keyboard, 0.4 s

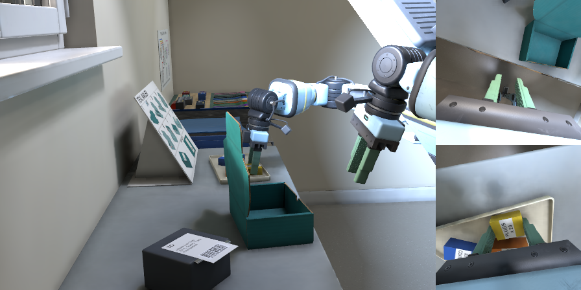R 89 441 1535, -17 98 -2, 8 -1 -100, 56. L 249 283 930, -28 94 19, -9 -23 97, 30. Base. Camera 1282, -1 23 97, 100 4 0

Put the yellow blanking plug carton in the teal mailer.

R> a1 r51 s16 i1 x5
